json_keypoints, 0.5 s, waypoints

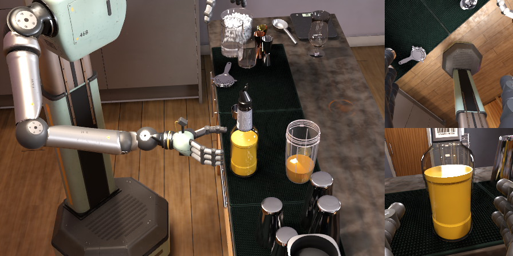R 687 2 112, 81 59 -1, 59 -81 1, 113, tips 0 -66 145, 23 65 146, 0 65 146, -23 65 146. L 515 221 431, 0 0 -100, 0 -100 0, 126, tips 0 76 145, 23 -74 147, 0 -74 147, -23 -74 147. Camera 1605 -1044 1323, -54 55 -64, 73 68 -4
{"right": {"points": [589.2, -68.4, 113.9, 647.5, 55.9, 111.7, 725.6, -52.3, 112.8], "thumb": [0.0, -66.4, 144.8], "index": [23.0, 65.3, 146.2], "middle": [0.0, 64.7, 146.3], "ring": [-23.0, 64.5, 146.4]}, "left": {"points": [514.6, 221.2, 550.6, 514.5, 147.9, 430.8, 514.5, 294.0, 430.5], "thumb": [0.0, 75.7, 144.9], "index": [23.0, -74.1, 146.5], "middle": [0.0, -74.1, 146.5], "ring": [-23.0, -74.1, 146.5]}}

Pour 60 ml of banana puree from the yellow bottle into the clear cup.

{"right": {"points": [557.4, -92.1, 128.0, 615.0, 32.7, 126.2, 693.9, -75.9, 127.4], "index": [23.0, 65.3, 146.1], "middle": [0.0, 65.1, 146.2], "ring": [-23.0, 64.9, 146.3]}, "left": {"points": [514.6, 220.9, 550.7, 514.6, 147.7, 430.8, 514.6, 293.8, 430.6]}}
